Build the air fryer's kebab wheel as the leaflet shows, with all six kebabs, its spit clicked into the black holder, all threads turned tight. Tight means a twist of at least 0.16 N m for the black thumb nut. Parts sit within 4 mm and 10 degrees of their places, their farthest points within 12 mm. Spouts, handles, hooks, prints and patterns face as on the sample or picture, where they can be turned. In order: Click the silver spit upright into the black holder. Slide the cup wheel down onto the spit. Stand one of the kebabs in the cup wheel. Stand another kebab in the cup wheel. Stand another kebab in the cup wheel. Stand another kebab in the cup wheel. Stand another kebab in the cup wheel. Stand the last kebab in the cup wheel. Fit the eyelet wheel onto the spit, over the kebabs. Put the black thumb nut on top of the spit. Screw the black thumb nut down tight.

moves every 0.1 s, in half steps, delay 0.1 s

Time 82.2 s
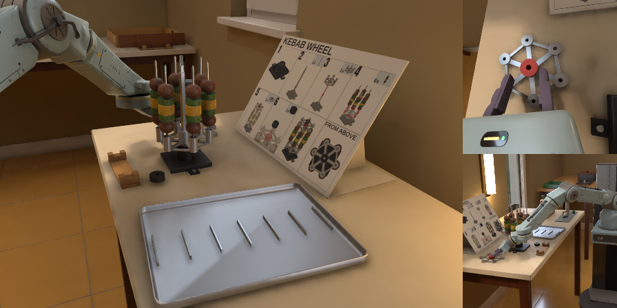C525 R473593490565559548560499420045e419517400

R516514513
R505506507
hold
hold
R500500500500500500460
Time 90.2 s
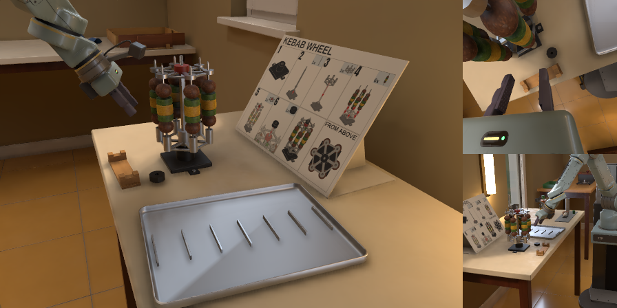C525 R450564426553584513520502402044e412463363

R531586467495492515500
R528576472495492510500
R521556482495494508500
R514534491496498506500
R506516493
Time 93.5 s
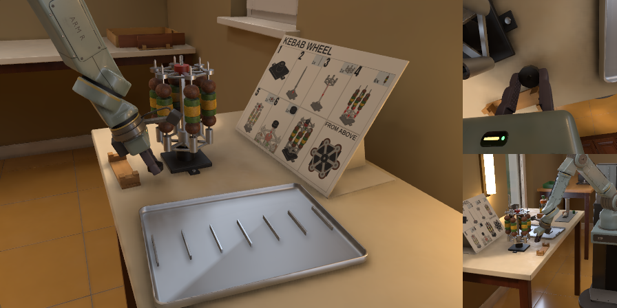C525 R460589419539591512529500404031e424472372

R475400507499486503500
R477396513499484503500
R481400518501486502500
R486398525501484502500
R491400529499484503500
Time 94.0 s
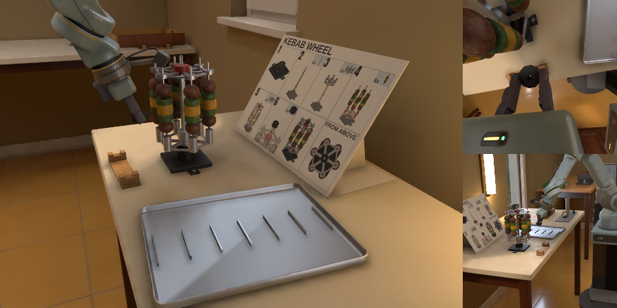C525 R454561422536592516540500409031e426458353

R503404537498482501500
R514408544500480500500
R537422553501478497500
R556444558501478497500
R571468559501478497500
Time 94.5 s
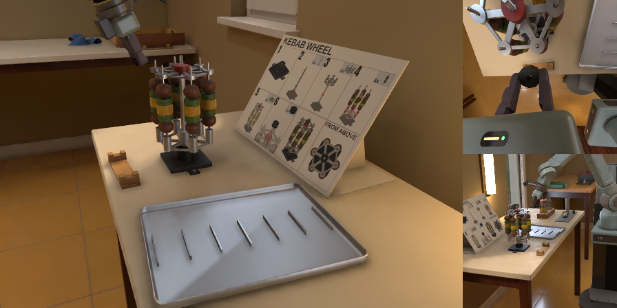C525 R457535432532592522556500417031e428455347

R576486551501482497500
R563498536501486497500
R537504520501492497500
R518502508
hold
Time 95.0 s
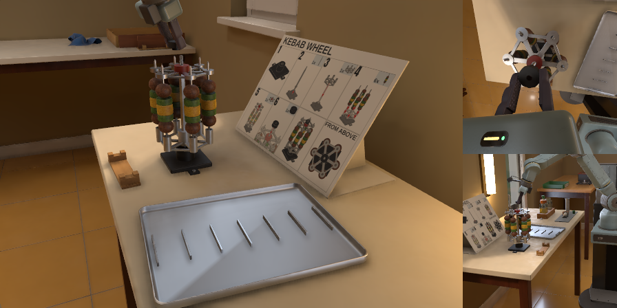C525 R474531444530591527567499426031e438461354

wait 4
R500500500
hold
hold
R502506499500506500500
R504514500502512499500
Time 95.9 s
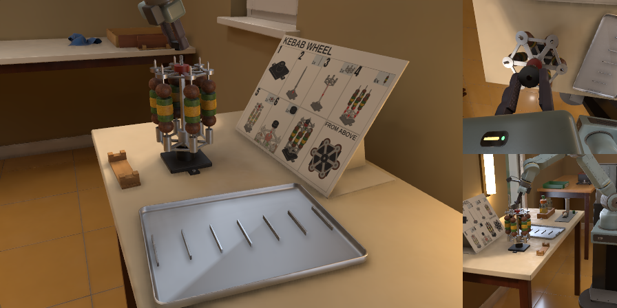C525 R474532444531591527567499426031e438462354

R503518501502510499500
R500518500
R500520500
R500526500
hold
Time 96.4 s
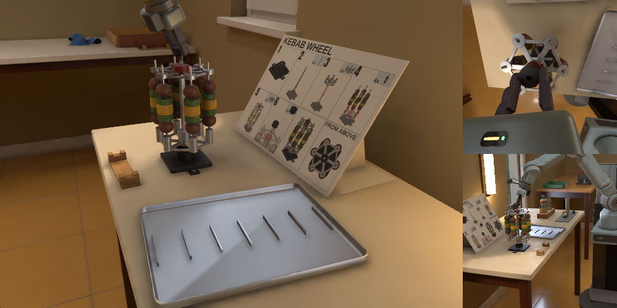C525 R475534444533590528563501422031e438462355

R500528500494500502500
hold
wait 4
R500516500
R500504500
R501496502
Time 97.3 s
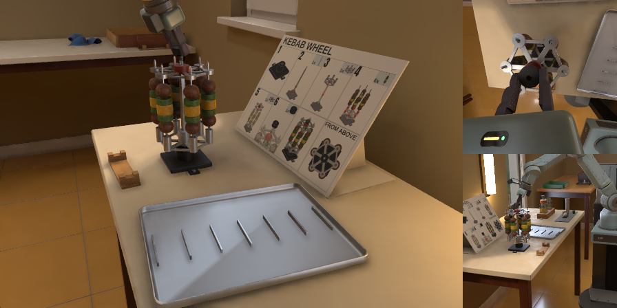C525 R475534444533590528563501422031e438462355

R501488504
R501488504
hold
R500500500
hold
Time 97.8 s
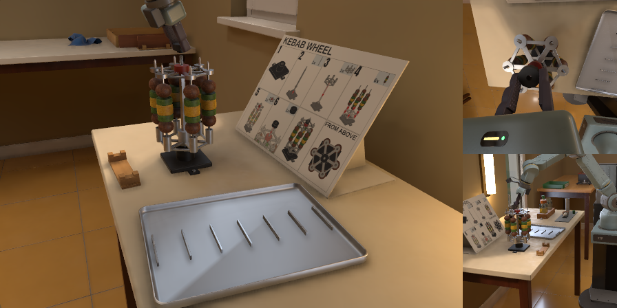C525 R475533445532591526563500422031e438463355

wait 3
R500506500
R500514500
R500518500
R500518500
R500516500
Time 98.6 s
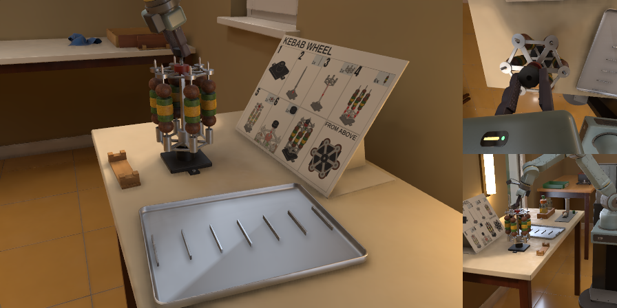C525 R475536445532591526563500422031e438463356

R500516500
R500510500
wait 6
R503502497
R504502494499504503510
R503504490493518509500
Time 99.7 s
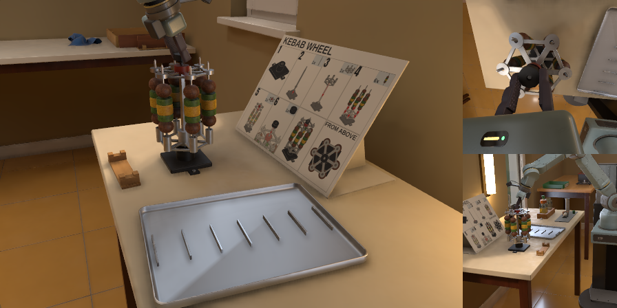C525 R475538445532591526563500422031e438463356

R497502493487532518500
R493500498486538525500
R493500498488538526500
R492500496490540525500
R490500497491540527500
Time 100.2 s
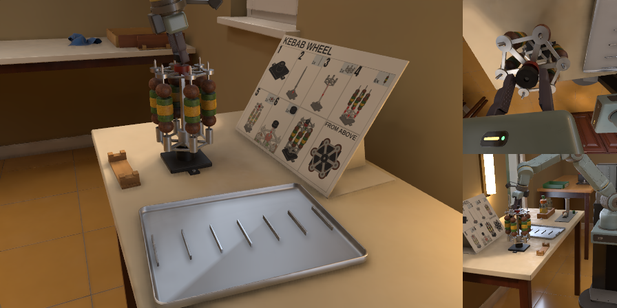C525 R475538443521597509539500408041e440468362

R493500498493540528500
R495500498495538527500
R494500502497522516500
R496500508500514504460
R492502507501544502500
